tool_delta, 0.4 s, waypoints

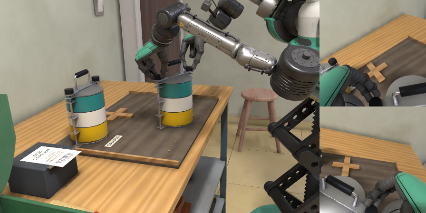R 87 229 1069, -22 94 -25, -74 1 68, 14, tips 9 33 123, 24 58 125, 6 66 126, -10 42 57, -22 42 51. L -17 234 974, 18 94 27, 84 -1 -54, 16, tips 16 -32 124, 24 -63 125, 6 -63 125, -10 -41 57, -22 -42 51. Base. Camera 1241, -2 33 94, 100 5 0

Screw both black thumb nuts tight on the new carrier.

R499501501498499505486t510521493i498494498m499484493r499501499l500500499 L499500499498500506485t500479493i498508497m500510496r500498499l500500500 B500500500
